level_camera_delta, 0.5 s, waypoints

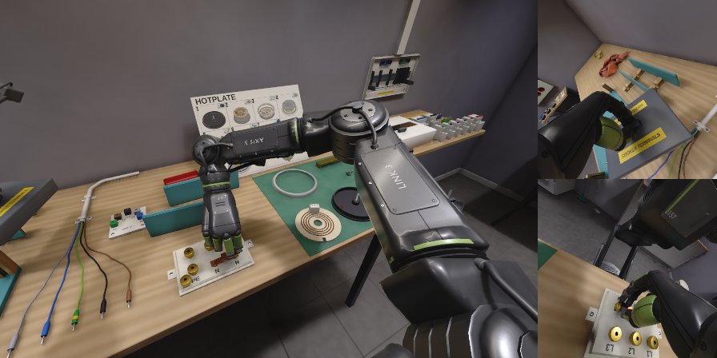R -83 424 319, 0 100 -1, 26 0 -97, 6, tips 15 37 124, 24 58 126, 7 58 126, -10 40 66, -22 39 60. L -542 275 314, 0 100 -1, 99 0 16, 9, tips 15 -35 124, 23 -59 125, 6 -58 125, -10 -43 56, -22 -41 51. Base. Head -32 36. Camera 1322, 0 59 81, 100 0 0

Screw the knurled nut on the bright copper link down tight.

R498499498500363500499t500500500i500499500m500499499r500500500l500500500 L498500499500500500491t502481493i499509497m499509496r500500500l500500500 B500500500 E500500
